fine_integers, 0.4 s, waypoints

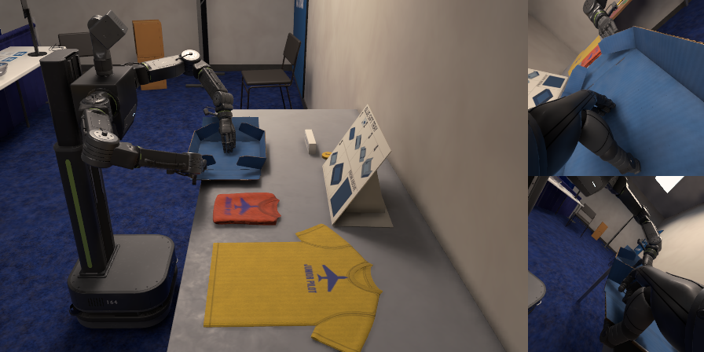R 401 -231 16, 0 36 -93, -1 93 36, 28, tips 13 11 91, 13 67 91, 5 37 62, -8 34 56, -18 33 50. L 493 55 13, 1 -2 -100, -18 98 -2, 81, tips 13 10 103, 18 -89 104, 3 -90 104, -10 -90 102, -23 -88 86. Base. Camera 628 -1746 808, 2 89 -46, 100 -2 1
40069,-23069,1628,-125,30860,5809,2806,1311,1121,9053,1303,6675,9145,512,3698,6248,-818,3378,5579,-1767,3283,5039,49314,5502,1256,-2860,31212,-351,8060,1276,958,10270,1759,-8906,10387,305,-8967,10439,-1045,-9033,10217,-2320,-8752,8592,0,0,0

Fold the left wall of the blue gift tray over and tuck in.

40154,-23038,2137,-128,30882,5801,2778,1293,1190,9018,1278,6685,9144,513,3684,6277,-823,3380,5494,-1794,3229,4993,49315,5604,162,-2884,31320,17,8034,1386,583,10377,1761,-8912,10384,234,-8989,10672,-1036,-8967,10211,-2313,-8765,8588,-8,1,-1
